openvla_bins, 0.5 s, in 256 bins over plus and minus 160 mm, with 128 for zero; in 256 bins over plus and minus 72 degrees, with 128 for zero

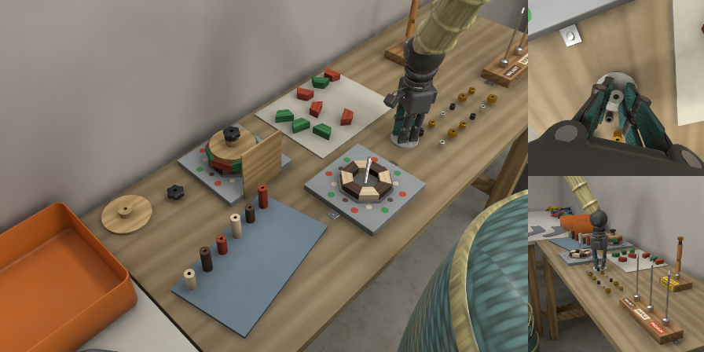R 360 -111 1272, 3 69 72, -18 -70 69, 20. Camera 865, -2 -70 -71

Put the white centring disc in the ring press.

122 129 128 128 128 128 25
